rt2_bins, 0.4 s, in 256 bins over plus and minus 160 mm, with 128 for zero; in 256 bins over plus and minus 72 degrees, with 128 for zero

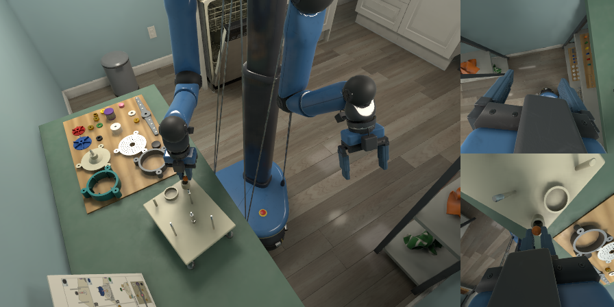R 448 0 128, 0 0 -100, 44 -90 0, 17. L 254 497 267, 24 40 -88, 66 -73 -15, 94. Base. Camera 838 447 930, -52 -35 -78, -52 86 -4

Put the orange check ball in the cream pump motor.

0 130 127 127 128 128 128 255 128 128 128 128 128 128 0 128 128 128
